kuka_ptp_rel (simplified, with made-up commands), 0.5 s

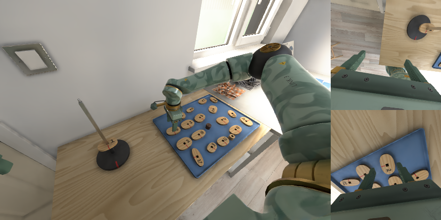R joints 121 44 -127 104 -104 74 -48, 513 -247 77, 0 0 -100, 99 -14 0, 60. L joints 139 59 -101 122 156 -120 103, 414 255 298, 0 0 -100, 0 -100 0, 110. Torso joints 220. Base. Head -28 42. Camera 193 -40 520, 66 -35 -67, -47 -88 0

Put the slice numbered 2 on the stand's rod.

R: PTP_REL {A1 -2.74, A2 1.51, A3 1.30, A4 -1.09, A5 -1.87, A6 0.29, A7 -2.60}
L: PTP_REL {A1 -0.29, A2 -0.08, A3 -0.02, A4 0.01, A5 -0.29, A6 0.20, A7 -0.06}
SET_torso({t1 1.3})
